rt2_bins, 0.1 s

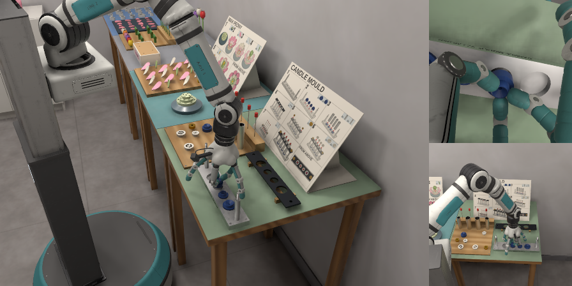R 327 -456 29, -12 3 -99, 80 59 -8, 16, tips 0 -16 132, 89 -29 145, 9 13 133, -9 13 133, -89 -29 145. Camera -177 -1219 799, 45 69 -56, 84 -54 0

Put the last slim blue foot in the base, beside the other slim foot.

0 128 128 127 128 128 128 254 128 128 128 128 128 128 128 128 128 128 128 128 128 128 128
